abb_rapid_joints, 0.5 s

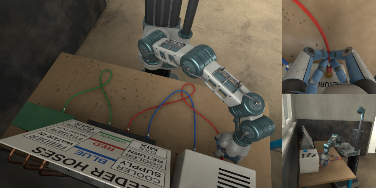R joints 1 -50 59 47 18 69 -6, 616 375 51, 13 -2 -99, 78 62 9, 12, tips 0 -14 155, 14 0 155, 0 17 156, -14 0 155. Torso joints 585. Base. Camera 791 69 830, -45 -12 -88, -19 98 -4
MoveAbsJ [1.0,-50.4,58.6,47.5,18.0,69.2,-6.2], vmax, fine, tool0;
g_MoveTo 12.2;
Set_thumb [0.0,-13.9,154.9];
Set_index [13.6,0.0,154.9];
Set_middle [0.0,17.3,155.6];
Set_ring [-14.1,0.0,154.8];
Set_torso [585.2];
Set_base [0.0,0.0,0.0];

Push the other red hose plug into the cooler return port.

MoveAbsJ [-0.7,-46.7,59.6,45.5,18.5,69.2,-8.1], vmax, fine, tool0;
g_MoveTo 0.0;
Set_thumb [0.0,1.2,145.9];
Set_index [-11.4,0.0,138.9];
Set_middle [0.0,-9.7,138.6];
Set_ring [10.8,0.0,138.9];
Set_base [0.2,0.0,-0.1];
